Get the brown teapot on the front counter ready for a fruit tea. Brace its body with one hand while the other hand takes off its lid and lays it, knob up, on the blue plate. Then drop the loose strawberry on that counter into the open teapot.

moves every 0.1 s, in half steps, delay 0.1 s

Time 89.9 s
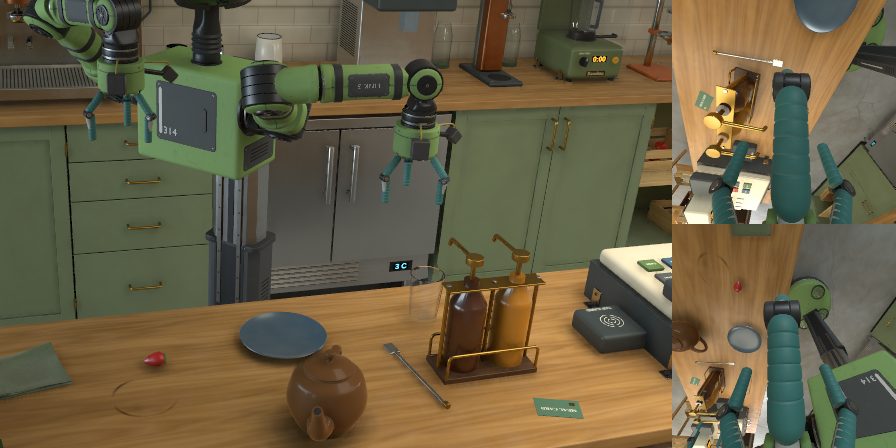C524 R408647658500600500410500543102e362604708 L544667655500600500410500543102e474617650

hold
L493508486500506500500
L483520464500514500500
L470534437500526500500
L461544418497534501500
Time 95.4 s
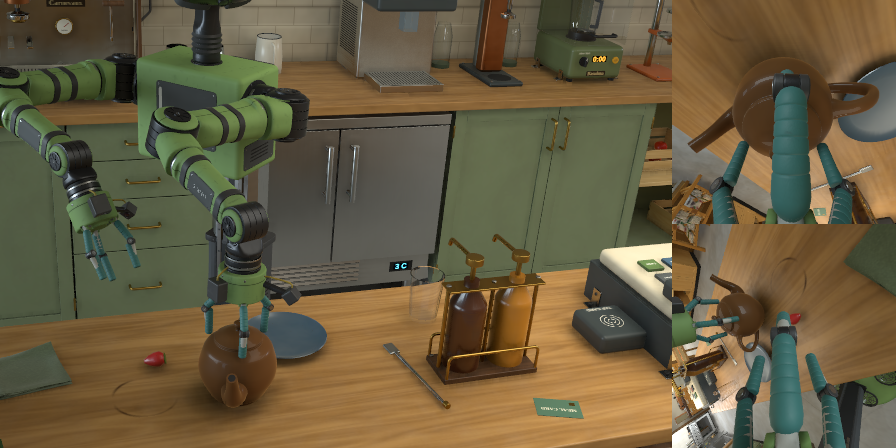C524 R410705628548574453412542476064e336648704 L467720606497600496476503597101e428645662

L492508508e521440492
Le529438489
R501502498 Le533440488
Le538440488
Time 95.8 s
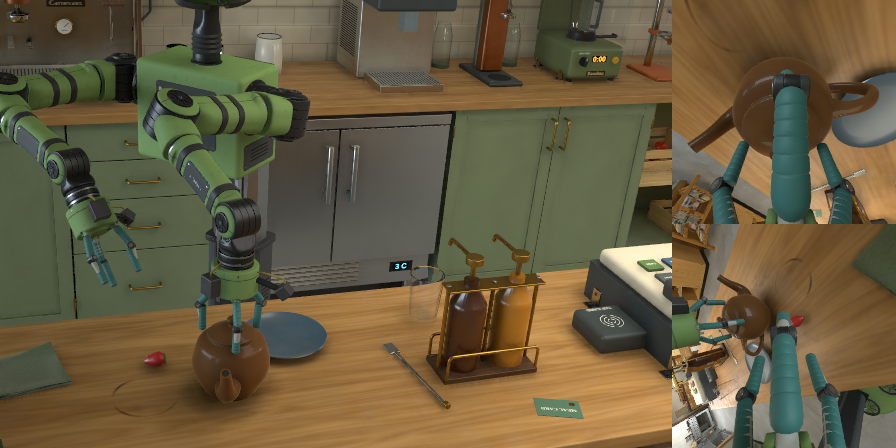C524 R411705628549573452413542474064e335649705 L466720607497600496475503597101e432634661

R499502497500500500496 L495508507e538448488
R505510493494494498500 L486508518e520460500
R514522488488488493500 L473508532503498503500e495472515
R528538486484486491500 L464508543e483478523
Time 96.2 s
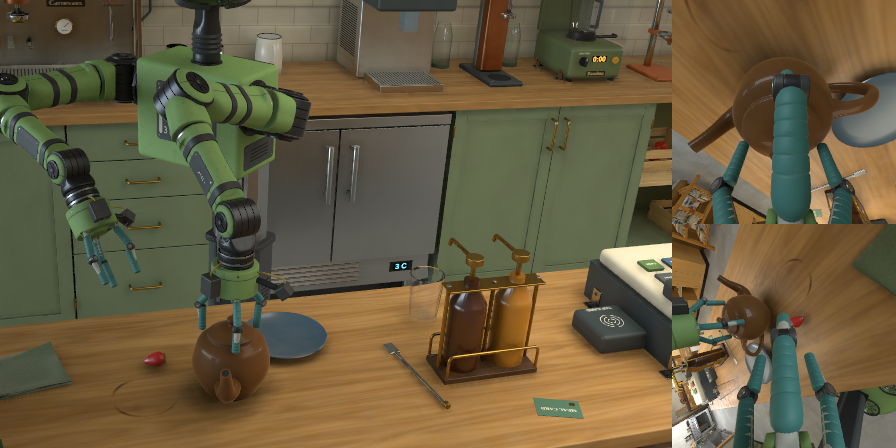C524 R411706627550572452413542473060e335649705 L466720607497600496475503597101e436627660

R541548485483486488500 L462508542503496503500e483482523
R558548488484486491500 L470508535e485488520
R569544491484488491500 L478508525e487492516
R573532497483488493500 L486508518e492496509
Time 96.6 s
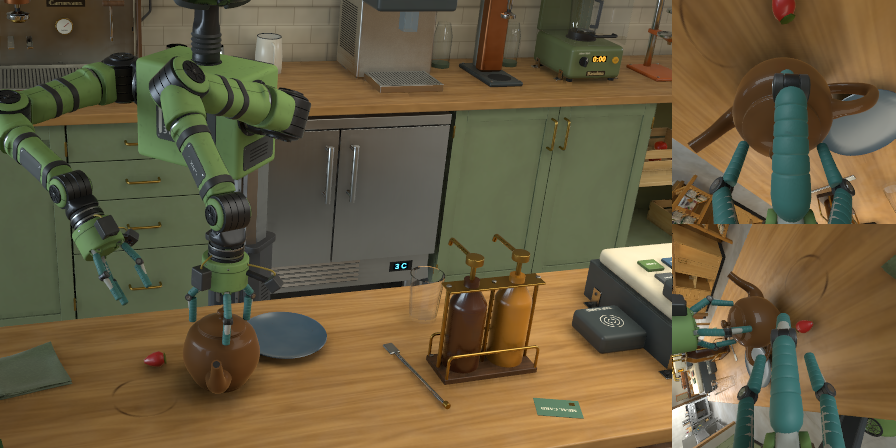C524 R419714625559563451420544460060e340661702 L460720614497600496474503596101e432623665

R571524502486490492500 L491506511e498496504
R565514506486490492500 L492494508507500509500
R559508506488490493500 L493476506510500517500
R551508507490492493500 L497460501514500523500
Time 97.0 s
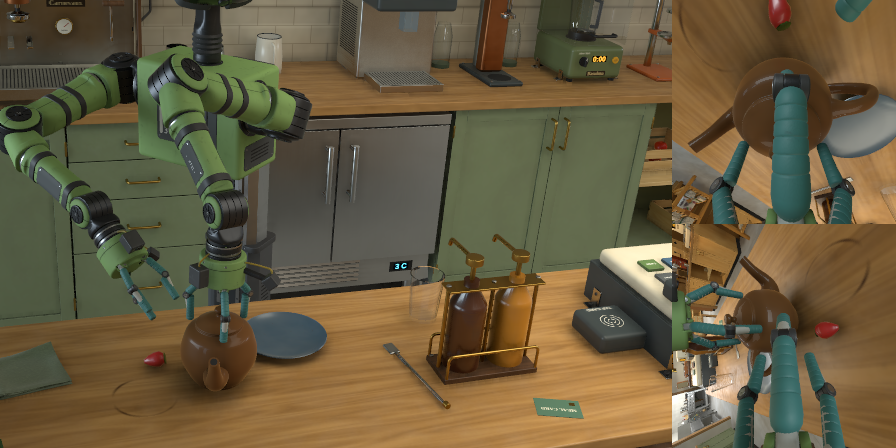C524 R432718625566556449425544451060e346667699 L459720615494600498473501596100e433622665

R546506505491492496500 L502448494513500525460
R541506507493494497500 L505450493511500524460
R532504503494496498500 L504458495510500522460
R519504502497498497500 L501472498505500513463
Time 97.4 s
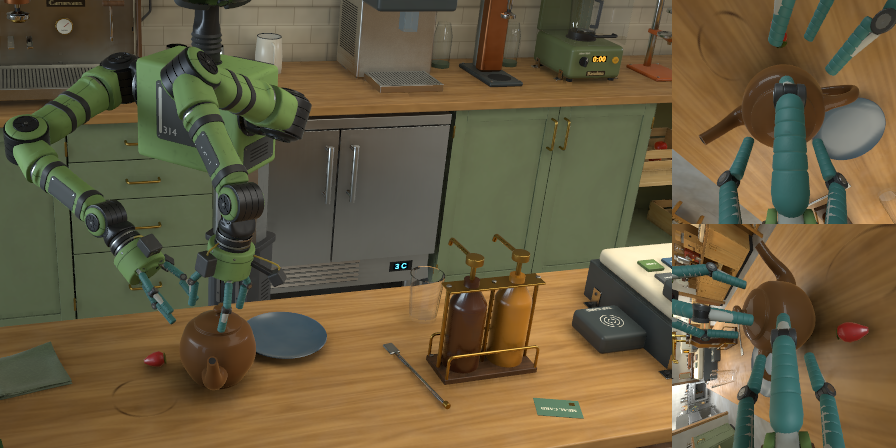C524 R440719626569551450428543445060e349670698 L459711614480598505474490596066e441617662

hold
hold
R499500502
hold
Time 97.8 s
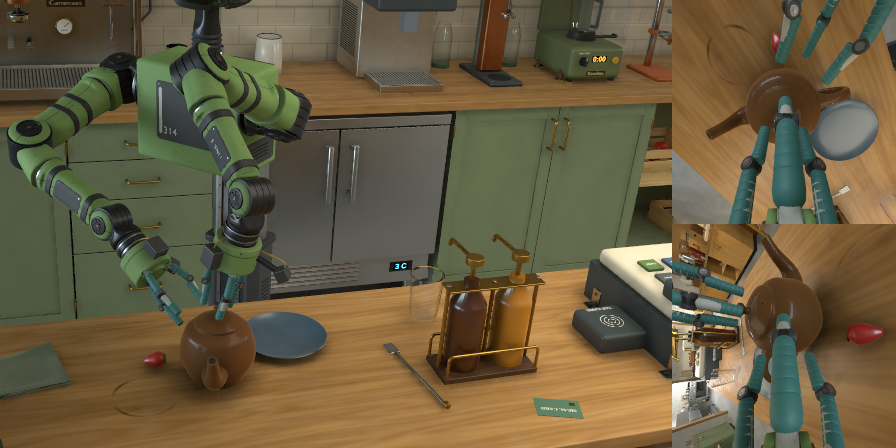C524 R442720626570550450429544444060e350671698 L459709614476597507475487596042e443616661

hold
R506506496 L503504499502500501497
R512514492 L503506499502500501495
R516520489 L503508499
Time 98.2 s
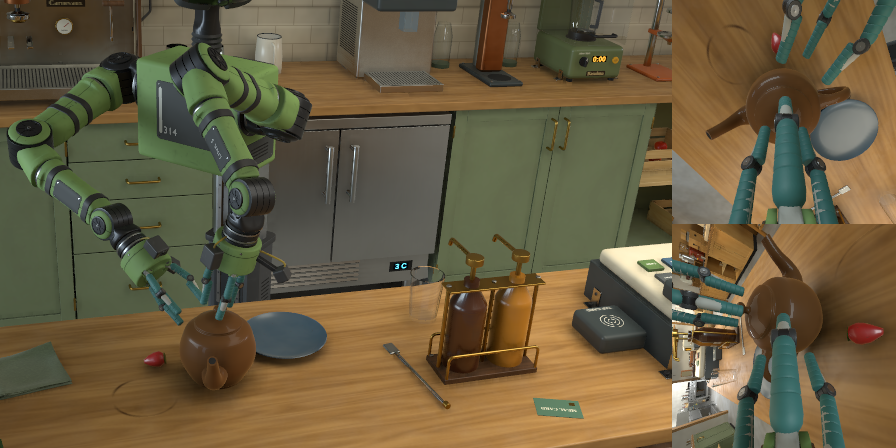C524 R442720626570550450429544444060e351671698 L459709614475597507475487596037e443616661

R514522488 L501508498
R509520493
R504520495 L500506500500500500497
R503518499
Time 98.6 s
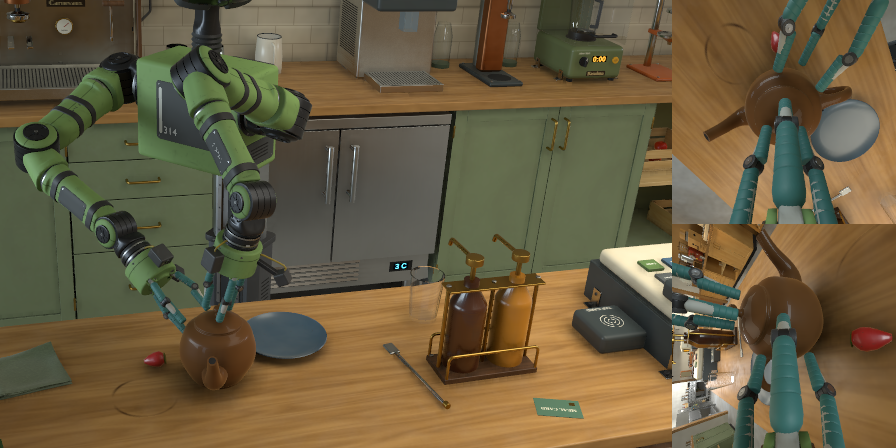C524 R445724625570550450429544444060e354673697 L459710614475597507475486596035e443617660

R501514498 L499504502
R500512500
L501504498
hold
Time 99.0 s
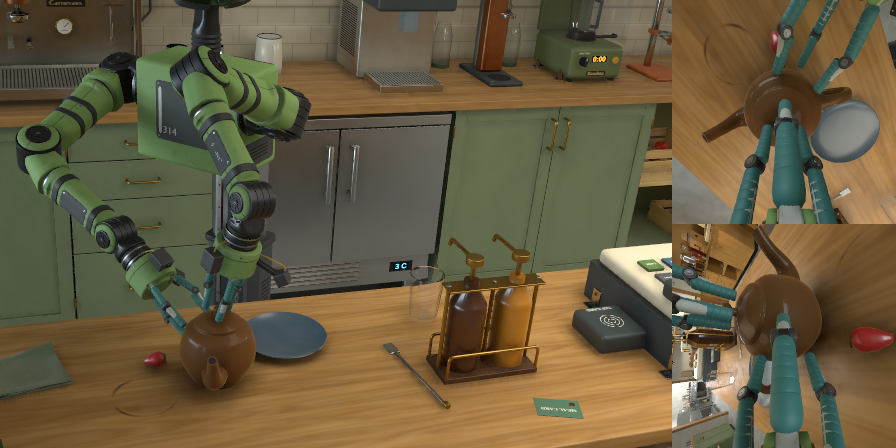C524 R445725625571549449430544444060e355673697 L459710615475597507475486596034e443617660

L502502496500500500466
hold
hold
hold
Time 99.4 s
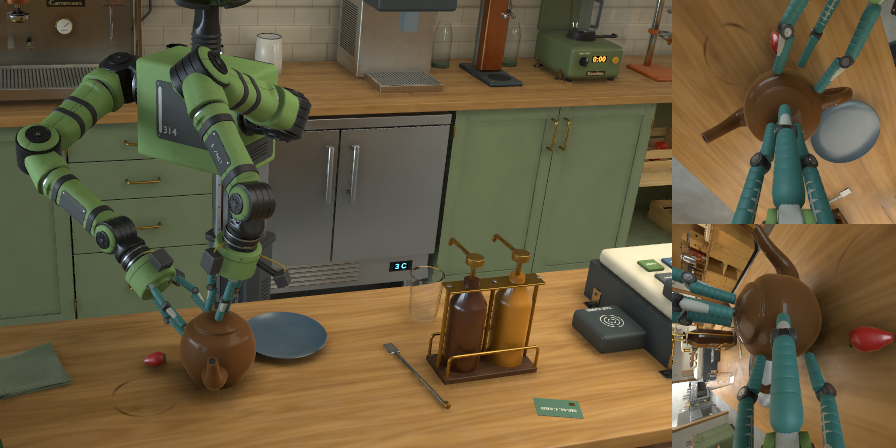C524 R445725625571549449430544444060e355673697 L459711614475597507475486596020e443617660

hold
hold
L501478498
L504456500
L523436512500494500500
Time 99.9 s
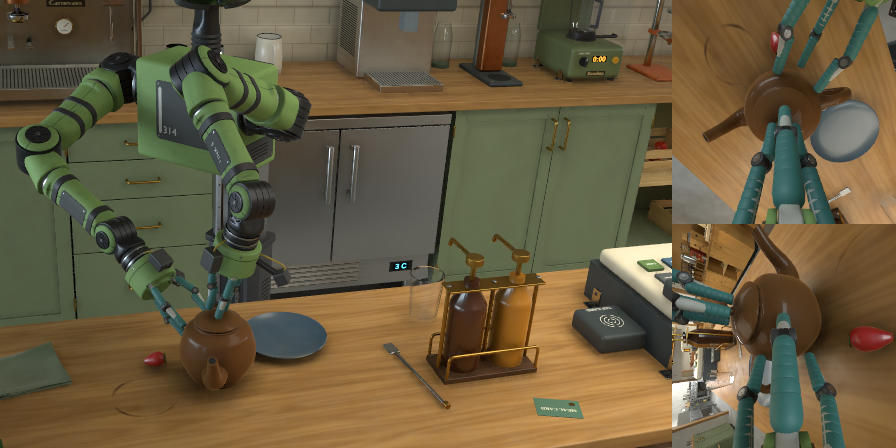C524 R444725625571549450430544444060e355673697 L459707614475597507475487596019e443616661

L545440528500488500500e515452526
L573466547500480500500e525456517
L589500560502476501500e535466504
L595528574502472501500
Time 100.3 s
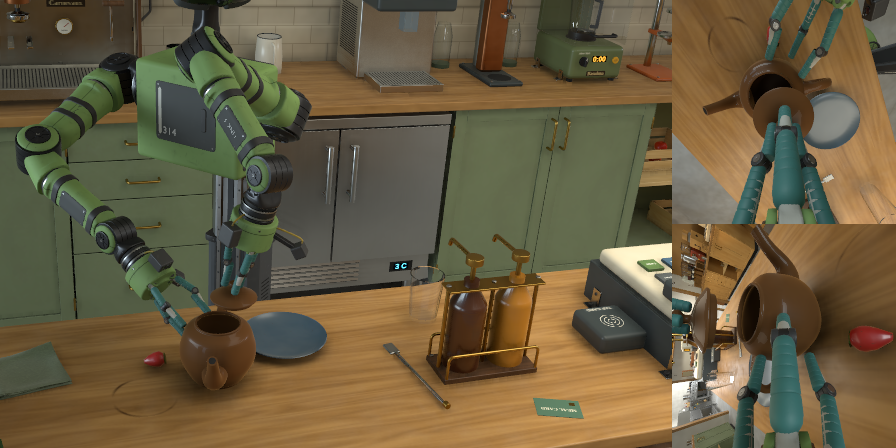C524 R444725625571549449430544444060e355673697 L470700622475597504465487593019e446608665

L587542581502472501500
L573550588501472498500
L559560591501474498500
L547572583501476498500
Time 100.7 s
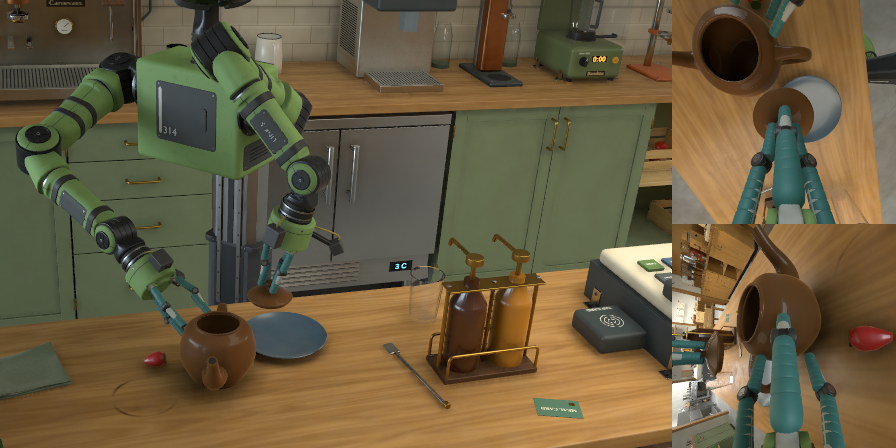C524 R444725625571549450430544444060e355673697 L483709637474597500449487585019e453606662

L536584568501482498500e552524459
L524588545503488499500e552538455
L515584526
L506570511
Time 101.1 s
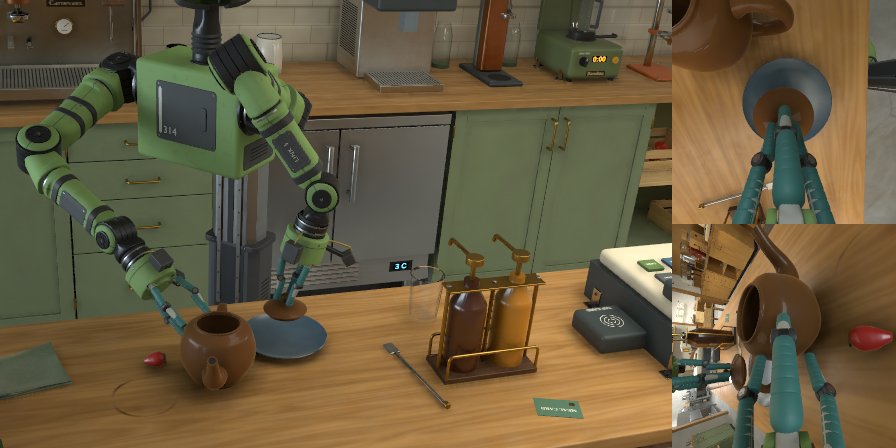C524 R445725625571549450430544444060e354673697 L488724648474597498442486580019e463612655

L503556503
L501534498
hold
hold
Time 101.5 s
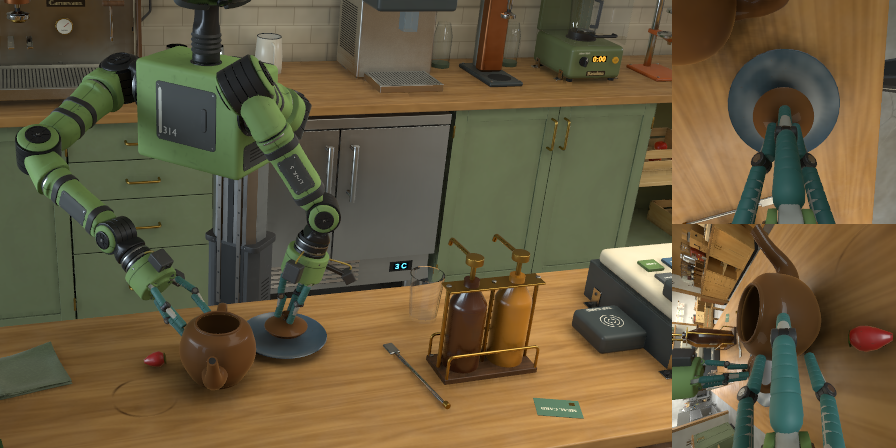C524 R444725625571549450430544444060e354673697 L489731648475597498442486580019e465617651

hold
L502510501
L503518503
L505524504
L504522502
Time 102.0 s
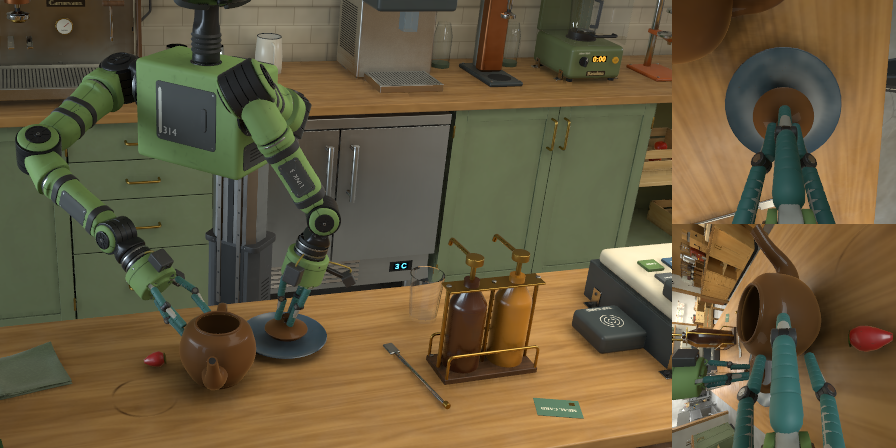C524 R444725625571549450430544444060e355673697 L489734649475597498442486580019e466619650

L503518499
L501516498
L501510498
L501506498500500500521
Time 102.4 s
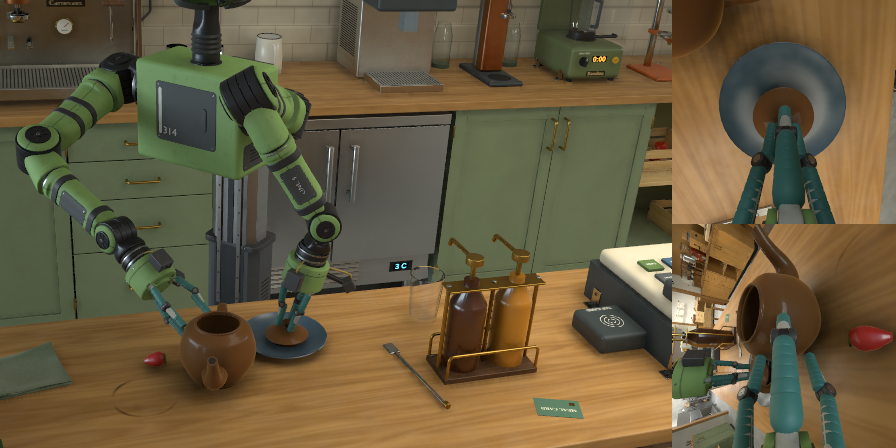C524 R444725625571549450430544444060e355673697 L489736649475597498442486580019e467622649

hold
hold
hold
hold
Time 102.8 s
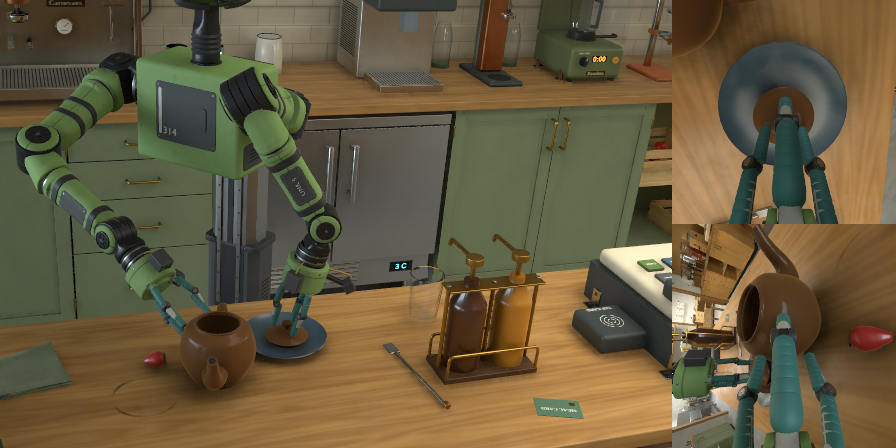C524 R444725625571549450430544444060e355673697 L489737649475597498442486580040e467622649

hold
R489492506501500503514 L501480498
R476478516500500504513 L503456499500500500506
R459464524501502509500 L508422501
R453466528503504514500 L516404509500500500517
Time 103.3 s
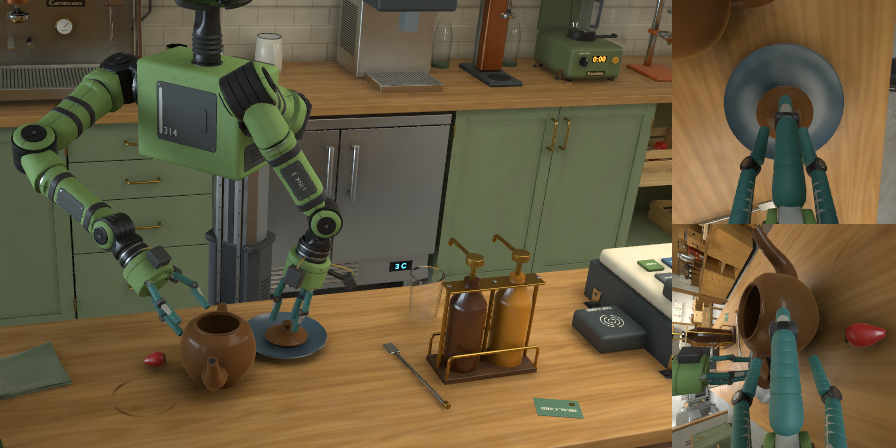C524 R441723627570551450429543444073e350673699 L490730648475597498442486580046e465617652

R461478520507506525500 L533400514
R476492511508506536496 L549412519500500500514
R487504501510508543500 L557430518e521456527
R490510498510508543500 L553446514
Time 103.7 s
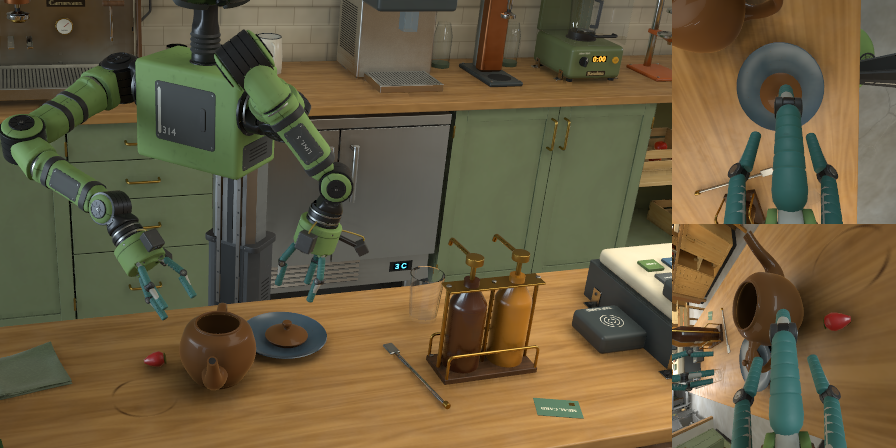C524 R435720630556565449420530449069e348667698 L497713652475597497442487580071e465606658

R490512498510510543500 L535468511
R487512499510510543496
R486512498510510543500
R488514497510510543500 L498500499
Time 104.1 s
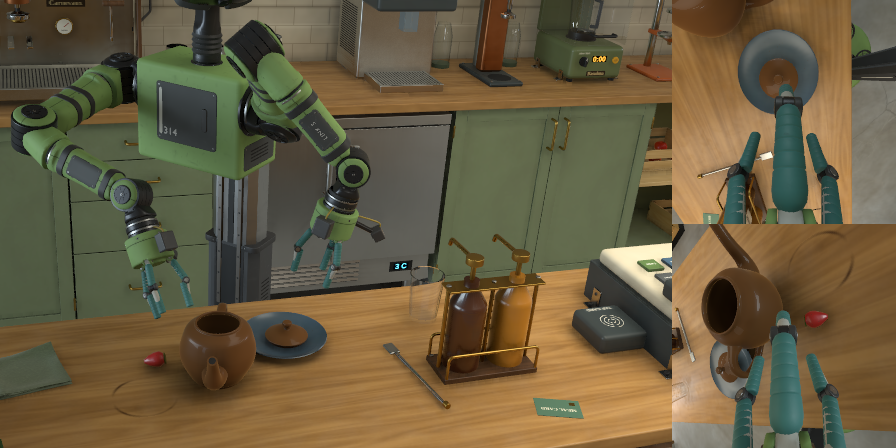C524 R433722629537579450412513454065e353662694 L501709653475597498442487580071e467603660

R491514496510508543500
R493514495510508543497
R490518493509508541500
R491526492508508536500
